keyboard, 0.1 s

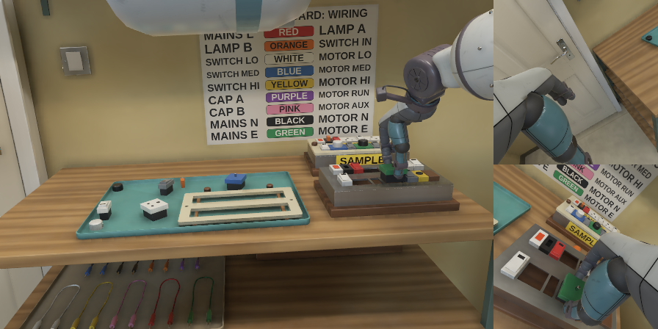R 324 302 907, 1 100 0, -3 0 100, 24, tips 22 28 153, 22 88 155, 9 56 78. L -793 106 670, 0 100 0, 3 0 -100, 119, tips 21 14 152, 30 -130 154, 6 -130 154. Base. Camera 396, -1 30 95, 100 4 0

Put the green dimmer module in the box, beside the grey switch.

R> f2 x15
